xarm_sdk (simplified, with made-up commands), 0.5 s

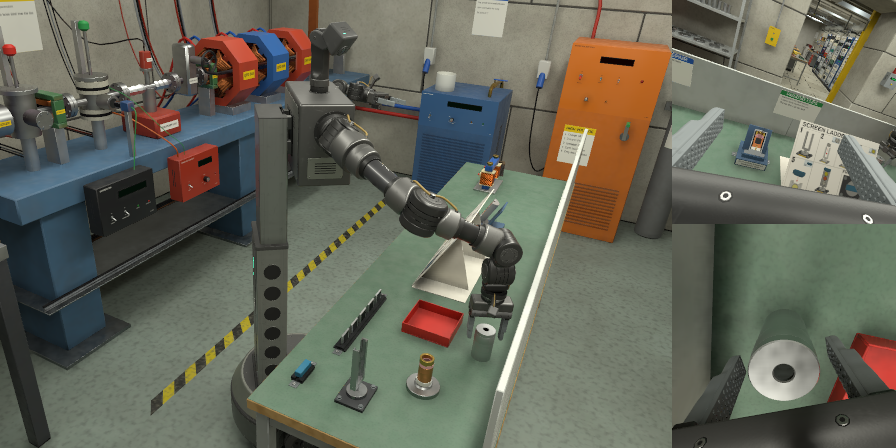R 433 -653 78, 0 0 -100, -97 25 0, 78. L 473 416 484, 72 -69 -7, -68 -72 14, 110. Base. Camera -287 -1776 1009, 21 88 -44, 98 -21 5
right.set_servo_cartesian([433.2, -653.2, 77.7, -179.9, 0.1, -104.6])
right.set_gripper_position(602)
left.set_servo_cartesian([473.3, 415.5, 484.0, 117.5, -81.2, 19.0])
left.set_gripper_position(850)
base.move(0.0, 0.0, 0.0)

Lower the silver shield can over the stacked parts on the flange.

right.set_servo_cartesian([433.3, -653.1, 74.1, -179.8, 0.1, -104.6])
right.set_gripper_position(347)
left.set_servo_cartesian([472.7, 415.8, 484.1, 117.3, -81.2, 19.2])
base.move(0.1, 0.0, 0.0)
